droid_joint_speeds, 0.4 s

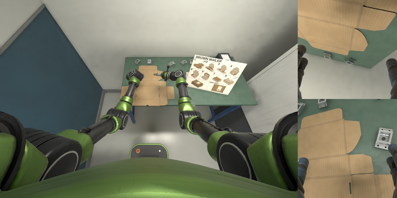R joints 1 24 64 59 -60 60, 757 -128 135, 64 13 -75, -1 -98 -18, 126, tips 0 -75 146, 12 74 147, -12 74 147. L joints -14 26 63 -43 -69 -50, 752 124 124, 64 -14 -76, 2 99 -17, 126, tips 0 75 145, 12 -74 147, -12 -74 147. Torso joints 745. Base. Head 0 62. Camera 100 -1 912, 47 0 -88, 0 -100 0

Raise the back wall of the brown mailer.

[-0.03, 0.07, -0.45, 0.21, 0.21, -0.38, 0.00, 0.000, 0.000, 0.000, 0.000, 0.000, 0.000, 0.000, 0.000, 0.000, 0.04, 0.04, -0.39, -0.10, 0.28, 0.24, 0.00, 0.000, 0.000, 0.000, 0.000, 0.000, 0.000, 0.000, 0.000, 0.000, 0.000, 0.000, 0.000, 0.000, 0.00, 0.00]
